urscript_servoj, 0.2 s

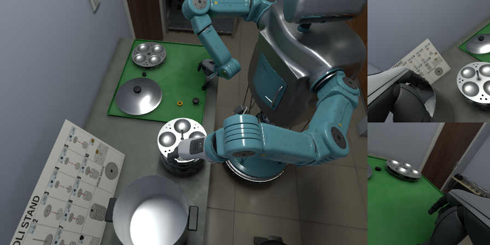R joints 115 12 -130 130 -92 101 30, 354 -213 49, 25 -18 -95, -4 -98 17, 49, tips 15 3 124, 15 90 126, 7 43 74. L joints 120 37 -74 50 95 -94 -7, 604 301 368, -14 -3 -99, -88 45 11, 96, tips 15 12 123, 21 -106 124, 4 -106 125. Torso joints 282. Base. Camera 717 536 989, -17 -49 -86, -93 36 -2
servoj([2.0053, 0.2160, -2.2614, 2.2747, -1.5996, 1.7548, 0.5195]) # right
rq_move(126) # right
set_thumb([0.015, 0.003, 0.124]) # right
set_index([0.015, 0.090, 0.126]) # right
set_middle([0.007, 0.043, 0.074]) # right
servoj([2.0904, 0.6404, -1.2895, 0.8764, 1.6652, -1.6330, -0.1270]) # left
rq_move(0) # left
set_thumb([0.015, 0.012, 0.123]) # left
set_index([0.021, -0.106, 0.124]) # left
set_middle([0.004, -0.106, 0.125]) # left
set_torso([0.282])
set_base([0.000, 0.000, 0.0000])

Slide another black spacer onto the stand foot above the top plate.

servoj([1.9666, 0.2085, -2.2928, 2.2464, -1.6462, 1.7390, 0.5228]) # right
servoj([2.0905, 0.6397, -1.2896, 0.8752, 1.6652, -1.6331, -0.1273]) # left
set_base([0.000, 0.000, -0.0001])
